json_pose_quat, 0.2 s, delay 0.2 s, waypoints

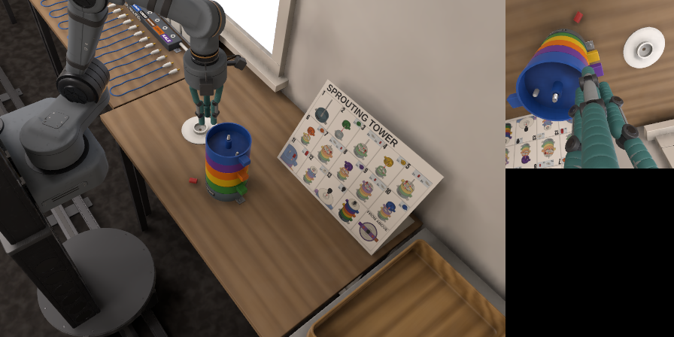R 415 -153 253, 1 -2 -100, -47 88 -2, 20. Base. Camera -23 -810 1092, 41 44 -80, 79 -61 8
{"arm": {"position": [0.415, -0.153, 0.253], "rotation": [0.004, -0.240, 0.971, -0.010], "gripper": 0.020}, "base": [0.000, 0.000, 0.000]}

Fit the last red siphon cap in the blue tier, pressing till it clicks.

{"arm": {"position": [0.402, -0.135, 0.236], "rotation": [0.004, -0.531, 0.847, -0.032], "gripper": 0.019}}
